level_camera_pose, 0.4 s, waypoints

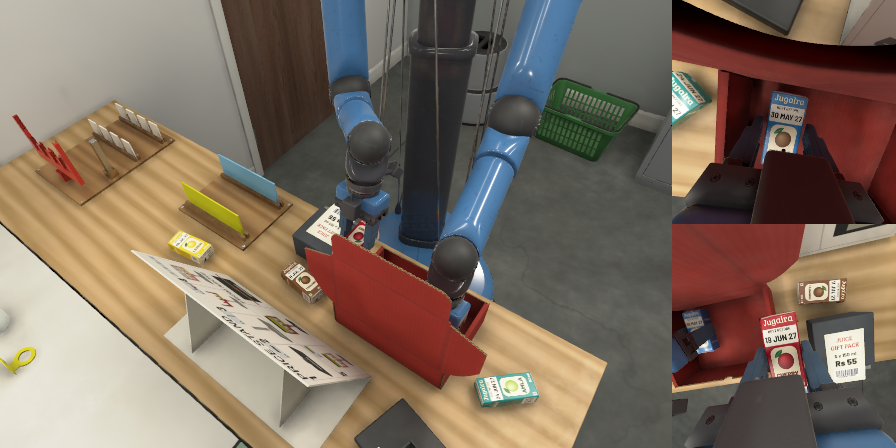R -6 744 602, -13 98 -17, -79 0 62, 48. L 131 867 435, -13 98 -16, -79 0 62, 57. Base. Camera 905, -5 76 65, 100 7 0
R499686401487598483421500562048 L533717359487598484421500562057 B500500500

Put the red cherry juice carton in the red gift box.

R501689394487598483421500562046 L533709359487598484421500562063
